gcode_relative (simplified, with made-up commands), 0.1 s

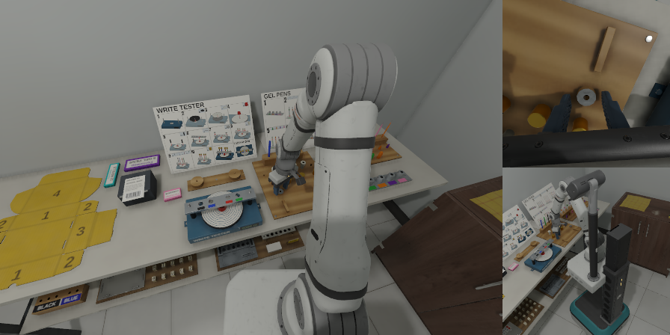R 483 24 887, 0 -1 -100, -60 80 0, 42. Base. Camera 3 150 1544, 68 0 -74, 0 -100 0

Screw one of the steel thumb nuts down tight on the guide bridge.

G91 G1 X0.5 Y1.0 Z-5.4
